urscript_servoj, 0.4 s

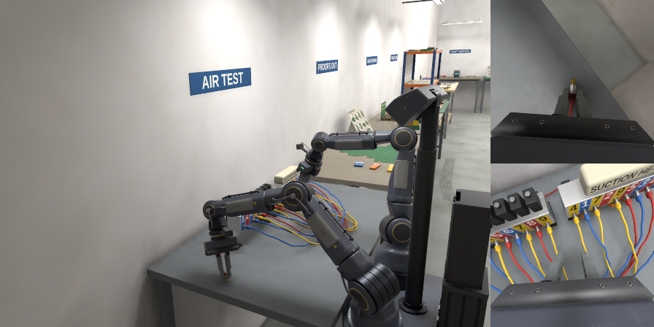R joints -24 3 -18 94 -30 63 26, 478 -296 196, 41 -11 -91, -26 -97 0, 33. L joints -28 59 -49 58 3 92 134, 545 232 27, -32 28 -91, 65 76 0, 13. Torso joints 433. Base. Camera -114 1181 746, 49 -83 -27, -86 -50 -4
servoj([-0.4143, 0.0502, -0.3162, 1.6379, -0.5192, 1.0954, 0.4466]) # right
rq_move(178) # right
servoj([-0.4953, 1.0343, -0.8582, 1.0096, 0.0505, 1.6012, 2.3337]) # left
rq_move(224) # left
set_torso([0.433])
set_base([0.000, 0.000, 0.0000])

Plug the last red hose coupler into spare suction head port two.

servoj([-0.4614, 0.0688, -0.2747, 1.6800, -0.5494, 1.0864, 0.5388]) # right
servoj([-0.6245, 0.9191, -0.9039, 1.0197, -0.1143, 1.7013, 2.1780]) # left
rq_move(254) # left
set_base([0.000, 0.000, 0.0001])
